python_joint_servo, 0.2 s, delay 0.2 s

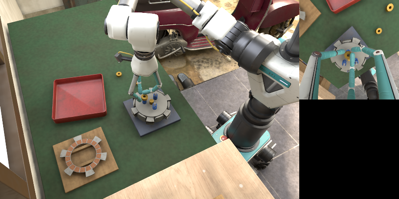R joints -17 117 51 113 -65 92 36, 483 -272 103, 0 0 -100, -99 -11 0, 23, tips 0 -21 200, 21 2 199, 9 6 189. Torso joints 135. Camera 808 130 787, -39 -44 -81, -77 64 2
arm.servo_j([-0.303, 2.048, 0.894, 1.972, -1.141, 1.613, 0.635])
arm.gripper.move(0.023)
arm.move_thumb(0.000, -0.021, 0.200)
arm.move_index(0.021, 0.002, 0.199)
arm.move_middle(0.009, 0.006, 0.189)
torso.move(0.135)

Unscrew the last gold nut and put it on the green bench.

arm.servo_j([-0.307, 2.051, 0.892, 1.975, -1.139, 1.605, 0.643])
arm.gripper.move(0.040)
arm.move_thumb(0.000, -0.022, 0.200)
arm.move_index(0.019, 0.011, 0.200)
arm.move_middle(-0.026, 0.012, 0.201)
